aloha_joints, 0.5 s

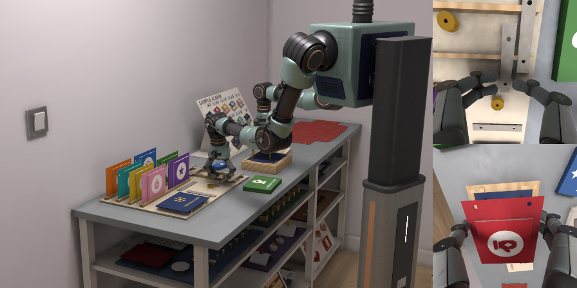R joints 41 -15 51 -13 -94 -14, 611 -102 106, 0 -3 -100, 91 40 -1, 115, tips 0 -68 146, 12 63 147, -12 64 147. L joints 20 -3 74 5 -90 25, 542 187 34, 6 -13 -99, -92 -40 -1, 21, tips 0 20 130, 12 -18 130, -12 -18 130. Torso joints 816. Base. Camera -1097 1464 741, 77 -59 -26, -61 -79 0
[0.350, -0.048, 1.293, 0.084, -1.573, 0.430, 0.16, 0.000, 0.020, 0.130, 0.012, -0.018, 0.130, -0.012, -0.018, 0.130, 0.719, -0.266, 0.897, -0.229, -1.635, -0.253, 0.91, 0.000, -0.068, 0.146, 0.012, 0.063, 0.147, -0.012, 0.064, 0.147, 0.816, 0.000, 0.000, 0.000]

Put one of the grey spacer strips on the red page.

[0.337, -0.021, 1.240, 0.154, -1.493, 0.407, 0.16, 0.000, 0.020, 0.130, 0.012, -0.018, 0.130, -0.012, -0.018, 0.130, 0.718, -0.269, 0.846, -0.248, -1.582, -0.235, 0.79, 0.000, -0.055, 0.149, 0.012, 0.053, 0.149, -0.012, 0.053, 0.149, 0.816, 0.000, 0.000, 0.000]
